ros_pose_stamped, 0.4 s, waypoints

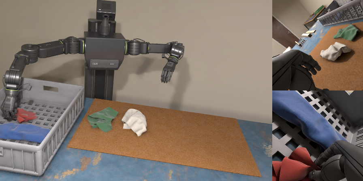R 584 -513 41, -27 9 -96, 90 -32 -28, 0, tips 12 29 105, 18 41 105, 2 41 105, -11 39 102, -23 39 92. L 448 322 188, 13 -11 -99, -78 61 -17, 40, tips 13 -13 104, 18 -66 105, 3 -65 105, -11 -66 102, -23 -68 92. Base. Camera 1901 -265 807, -87 25 -41, 23 97 10
right_pose: {position: {x: 0.5842, y: -0.5128, z: 0.0413}, orientation: {x: -0.809, y: -0.569, z: 0.083, w: 0.117}}
right_gripper: {position: 0.0000}
right_thumb: {thumb_x: 0.0125, thumb_y: 0.0288, thumb_z: 0.1052}
right_index: {index_x: 0.0178, index_y: 0.0411, index_z: 0.1052}
right_middle: {middle_x: 0.0017, middle_y: 0.0409, middle_z: 0.1051}
right_ring: {ring_x: -0.0110, ring_y: 0.0386, ring_z: 0.1024}
right_little: {little_x: -0.0230, little_y: 0.0395, little_z: 0.0919}
left_pose: {position: {x: 0.4477, y: 0.3222, z: 0.1877}, orientation: {x: -0.437, y: 0.895, z: -0.077, w: 0.037}}
left_gripper: {position: 0.0400}
left_thumb: {thumb_x: 0.0127, thumb_y: -0.0129, thumb_z: 0.1044}
left_index: {index_x: 0.0180, index_y: -0.0656, index_z: 0.1050}
left_middle: {middle_x: 0.0033, middle_y: -0.0654, middle_z: 0.1053}
left_ring: {ring_x: -0.0107, ring_y: -0.0663, ring_z: 0.1024}
left_little: {little_x: -0.0232, little_y: -0.0677, little_z: 0.0918}
base: {forward: 0.0000, left: 0.0000, turn_left: 0.000}

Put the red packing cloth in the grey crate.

right_pose: {position: {x: 0.5865, y: -0.5134, z: 0.0373}, orientation: {x: -0.811, y: -0.570, z: 0.077, w: 0.108}}
right_gripper: {position: 0.0006}
right_thumb: {thumb_x: 0.0150, thumb_y: 0.0531, thumb_z: 0.0952}
right_index: {index_x: 0.0164, index_y: 0.0285, index_z: 0.0993}
right_middle: {middle_x: 0.0036, middle_y: 0.0351, middle_z: 0.1022}
right_ring: {ring_x: -0.0109, ring_y: 0.0392, ring_z: 0.1023}
right_little: {little_x: -0.0231, little_y: 0.0402, little_z: 0.0919}
left_pose: {position: {x: 0.4477, y: 0.3221, z: 0.1877}, orientation: {x: -0.437, y: 0.895, z: -0.078, w: 0.036}}
left_thumb: {thumb_x: 0.0127, thumb_y: -0.0130, thumb_z: 0.1044}
left_index: {index_x: 0.0178, index_y: -0.0651, index_z: 0.1058}
left_middle: {middle_x: 0.0034, middle_y: -0.0658, middle_z: 0.1051}
left_ring: {ring_x: -0.0101, ring_y: -0.0665, ring_z: 0.1018}
left_little: {little_x: -0.0229, little_y: -0.0677, little_z: 0.0919}
